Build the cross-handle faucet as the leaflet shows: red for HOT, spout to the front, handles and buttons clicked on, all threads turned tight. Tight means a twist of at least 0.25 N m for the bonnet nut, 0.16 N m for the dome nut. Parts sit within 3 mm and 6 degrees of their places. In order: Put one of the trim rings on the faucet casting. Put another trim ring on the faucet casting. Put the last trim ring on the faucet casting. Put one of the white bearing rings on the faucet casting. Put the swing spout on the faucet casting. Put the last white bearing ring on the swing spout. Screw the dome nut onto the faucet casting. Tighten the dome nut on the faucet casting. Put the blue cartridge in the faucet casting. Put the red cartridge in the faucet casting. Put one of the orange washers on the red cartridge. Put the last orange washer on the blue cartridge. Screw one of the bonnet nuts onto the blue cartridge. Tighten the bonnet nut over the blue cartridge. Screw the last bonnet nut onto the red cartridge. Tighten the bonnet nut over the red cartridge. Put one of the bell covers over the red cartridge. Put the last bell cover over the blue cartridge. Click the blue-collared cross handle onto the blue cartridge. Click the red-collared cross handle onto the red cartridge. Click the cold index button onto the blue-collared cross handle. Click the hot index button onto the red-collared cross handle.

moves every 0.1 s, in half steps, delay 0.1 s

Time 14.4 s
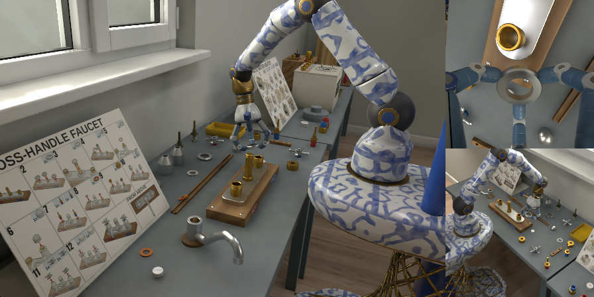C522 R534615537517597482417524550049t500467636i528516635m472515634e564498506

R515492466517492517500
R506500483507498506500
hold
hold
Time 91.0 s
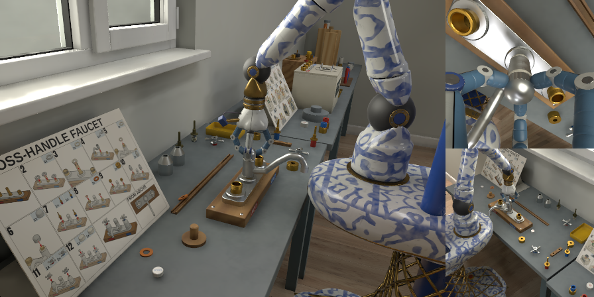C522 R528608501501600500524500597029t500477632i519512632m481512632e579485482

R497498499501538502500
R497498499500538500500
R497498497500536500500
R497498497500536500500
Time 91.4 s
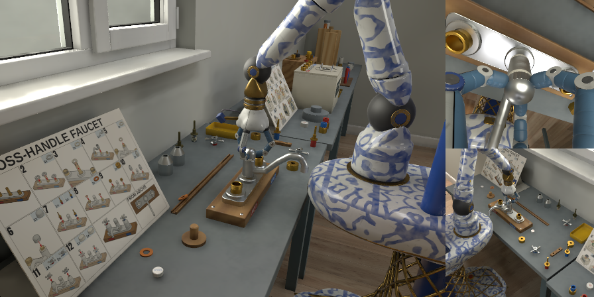C522 R528608501500600500550500587029t500477632i519512632m482512632e579485480

R497498499500538500500
R497498499500538500500
R497498499500538500500t500508495i484494491
R497498499500536500500
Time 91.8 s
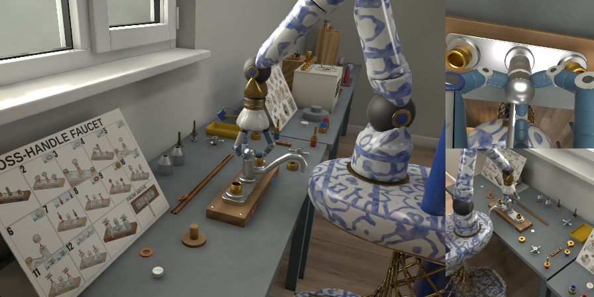C522 R528608501500600500572500570030t500477632i520511632m483513632e579485479

R497498499500528500500
R497500499500520500500i483495490m512488490
R497500499500514500500
R500500500500500500500
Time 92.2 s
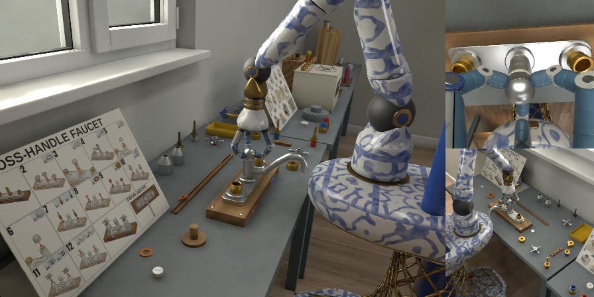C522 R528608501500600500583500556030t500477632i521510632m483514632e578485478

Ri482497490m511486490
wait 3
Ri484495490m512488491
Rt500504498i492498496m506493496
R499500498500498500500t500499500i499500500m501500500
Ri501501500m499500500
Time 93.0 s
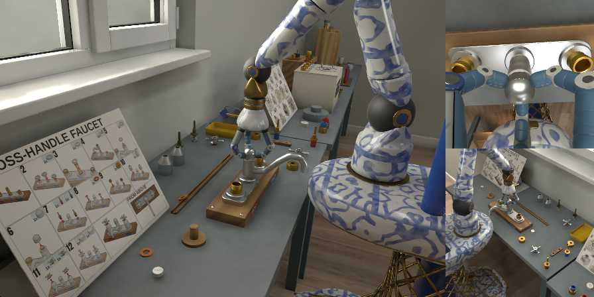C522 R528608501500600500582500557030t500476632i521511632m483514632e578485478

R500496500500498500500t500498500i501501500m498501500
R500478500500500500500t500498500i501501500m498500500
R502458506500502500500t500496500i502501500m497501500
R510438526t500497500i503502499m497501499
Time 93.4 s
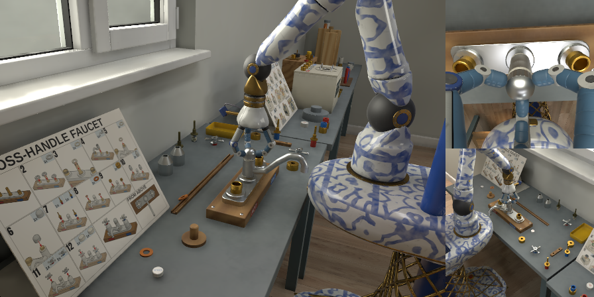C522 R528606501500600500582500557035t500475632i523512633m480515633e580484478

R517432551i502502500m496501500
R525444578500494500500t500499501m497500500
R532462595501488497500m497499500
R534480605501484497500
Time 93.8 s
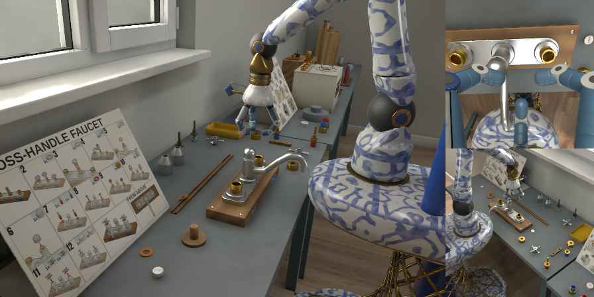C522 R532592513499600500581501559041t500471632i525514633m477516632e589481481

R534492607502482499500m499499500
R536500611502478499500
R535504609502476499500
R535510609502474499500
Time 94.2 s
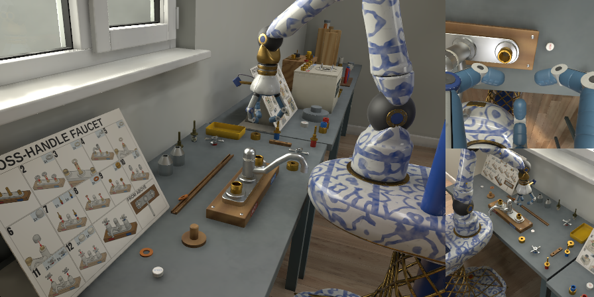C522 R538591533500600500573500568042t500471633i525514633m475515632e588482487

R534514607502472499500
R534516607502470499500
R536518606502470499500
R536520606503470501500
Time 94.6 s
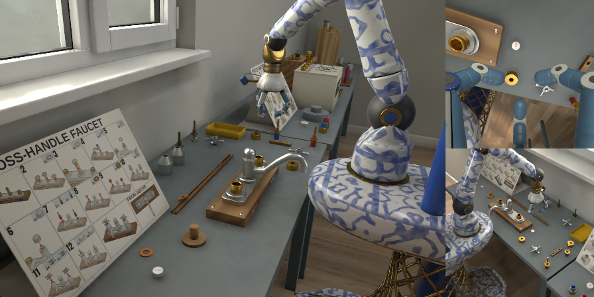C522 R547594558500600499555500583042t500471633i525514633m475515632e580486497

R534522607503472501500
R534524607502474499500
R534524605502474499500
R534526605503476501500
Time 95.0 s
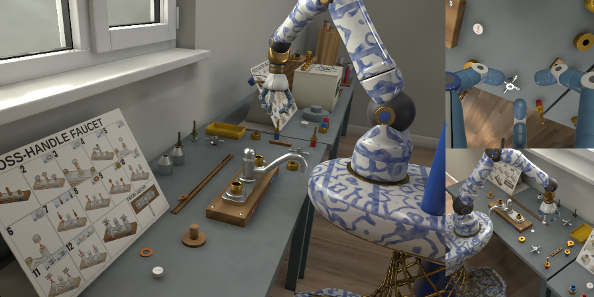C522 R555599581501600499538501593042t500471633i525514633m475515632e576494512

R534528605503480501500
R532532601503484501500
R531532597502488499500
R529530587
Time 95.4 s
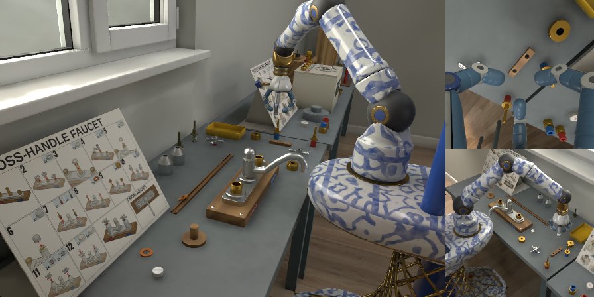C522 R562605603500600499524501597042t500471633i525514633m475515632e576505529

R523528572503498501500
R515524552
R508520533
R502512516
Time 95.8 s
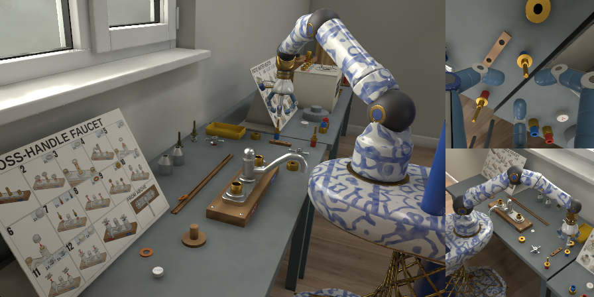C522 R567611617500600499522501597042t500471633i525514633m475515632e578517541

R500502504502500499500
hold
hold
R500514500t500503500i497499500m502499500
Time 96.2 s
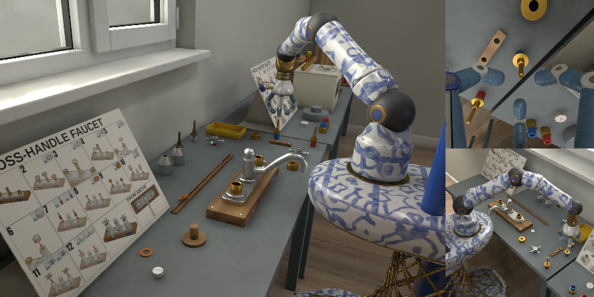C522 R567612618500600500522500598042t500471633i525514633m475515632e578519543

R498530501t500506500i495498500m504498500
R498546501i495497500m504498500
R498554501t500504500m504498500
R500554500t500499500i498499499m501499500
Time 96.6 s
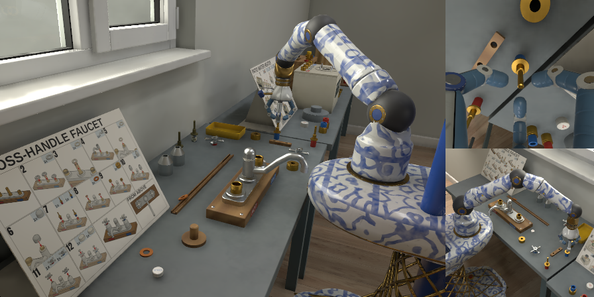C522 R567619618500600500522500597032t500477633i520512633m479513632e577521544

R500546500t500503498i494496496m506496497
R500534500t500499500i499499500m501499500
R500522500501498502500t500504498i494496497m506496497
R500510500t500500501i502501502m499501502
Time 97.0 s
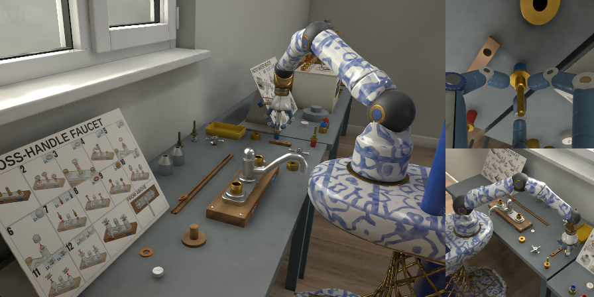C522 R567628618500600500522500598026t500478632i517510631m482510631e576526547

hold
hold
hold
R500500500t500505500i496498500m504497500
hold
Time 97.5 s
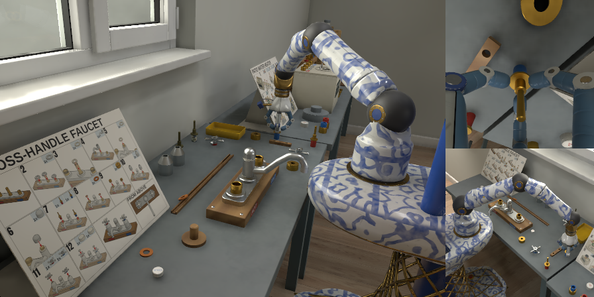C522 R567629618500600500521500598027t500478633i518510632m482511633e577526547

Rt500505500i496498500m504497500
Rt500504500i496498500m504497500
Rt500504500i496498500m504498500
Rt500504500i496498500m505498500
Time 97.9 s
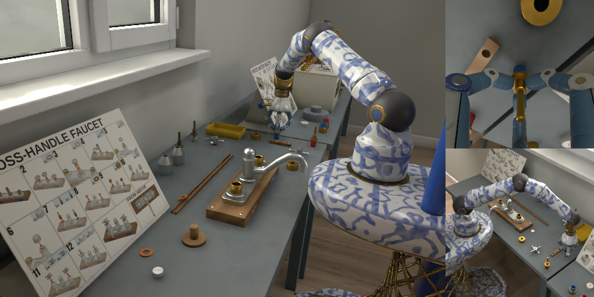C522 R567629618500600500521500598016t500484633i514508633m486508633e576527547

Rt500504500i496497500m505498500
Rt500500499i498499498m502499498
Rt500502497i495497495m505497495
Rt500505496i491495493m508495493
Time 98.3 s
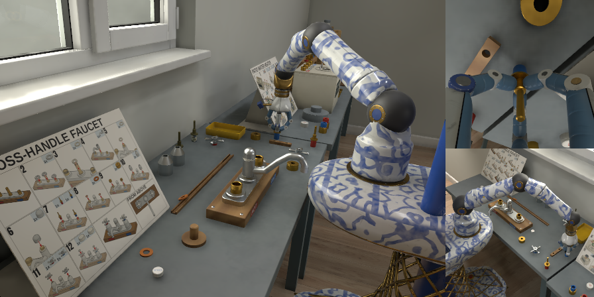C522 R567629618500600500521500598011t500487633i512507634m489507634e576526547

R498490494t500506496m509495494
R494472485
R488458464500498500500
R483450438500494500500
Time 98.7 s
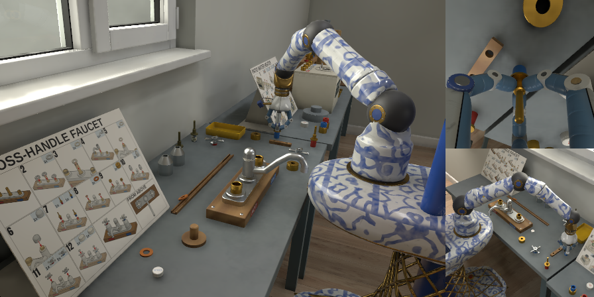C522 R566627617500600500521500598009t500487632i511506632m489506632e576524545

R477450417500488500500
R472454404499480498500
R470460398499474498500
R468466394497468499500
